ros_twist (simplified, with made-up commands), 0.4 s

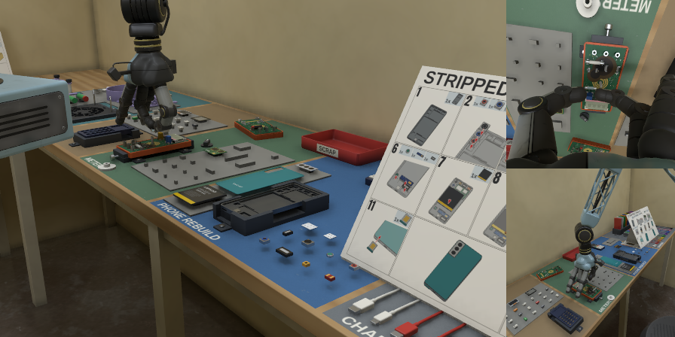R 615 151 64, 0 -3 -100, 30 95 -3, 12, tips 0 -19 158, 30 120 161, 0 17 160, -30 122 159. Camera -325 -747 390, 79 53 -32, 55 -83 -2

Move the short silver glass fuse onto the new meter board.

twist: {linear: {x: 0.238, y: -0.093, z: 0.008}, angular: {x: -0.02, y: 0.00, z: 1.06}}
gripper: {position: 0.000}
thumb: {thumb_x: 0.000, thumb_y: 0.000, thumb_z: 0.000}
index: {index_x: 0.000, index_y: 0.000, index_z: 0.000}
middle: {middle_x: 0.000, middle_y: 0.000, middle_z: 0.000}
ring: {ring_x: 0.000, ring_y: 0.000, ring_z: 0.000}
